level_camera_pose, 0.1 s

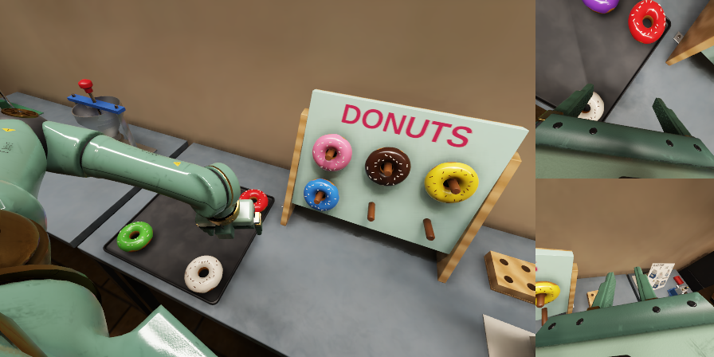R 444 131 237, 83 35 43, 54 -68 -50, 34. L -78 499 346, 7 96 29, 100 -6 -2, 104. Base. Head 35 44. Camera 614, 0 69 72, 100 0 0
R611533309583535543554432450034 L481625337507596529600494498104 B500500500 E500500

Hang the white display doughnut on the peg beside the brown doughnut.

L474625334504599513600495505104 E499500
